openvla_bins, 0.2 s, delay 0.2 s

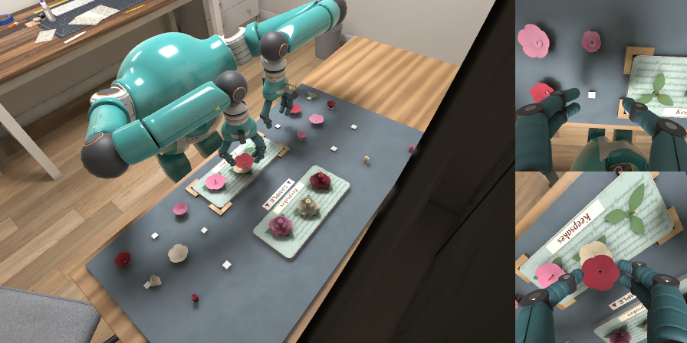R -37 -36 868, 9 64 76, 96 -25 10, 47, tips 0 -33 146, 12 31 147, -12 31 147. L 60 -169 970, 9 63 77, -65 63 -44, 59, tips 0 39 146, 12 -38 146, -12 -38 146. Base. Camera 715, -7 -64 -77

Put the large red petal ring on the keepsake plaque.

137 114 138 129 126 127 89 128 128 128 128 128 128 128 128 128 145 108 143 129 142 145 121 128 128 128 128 128 128 128 128 128 128 128 128
